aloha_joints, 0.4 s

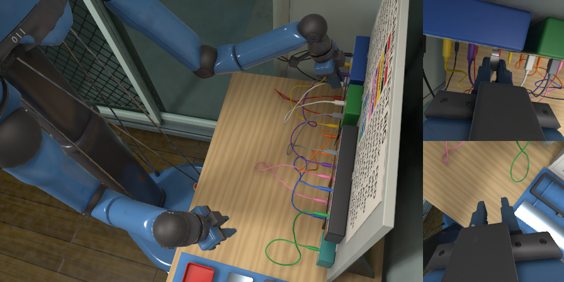R joints 9 -8 130 24 -104 -45, 427 -184 244, 34 34 -88, 72 -70 0, 28. L joints 13 23 92 5 -92 -11, 636 324 243, 40 0 -92, 1 -100 0, 15. Torso joints 801. Base. Camera 599 -381 1156, -27 41 -87, 95 28 -16
[0.227, 0.403, 1.610, 0.087, -1.614, -0.200, 0.16, 0.164, -0.136, 2.273, 0.417, -1.809, -0.794, 0.29, 0.801, 0.000, 0.000, 0.000]

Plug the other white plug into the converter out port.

[0.225, 0.429, 1.568, 0.086, -1.606, -0.205, 0.00, 0.164, -0.135, 2.271, 0.417, -1.809, -0.794, 0.29, 0.801, 0.000, 0.000, 0.000]
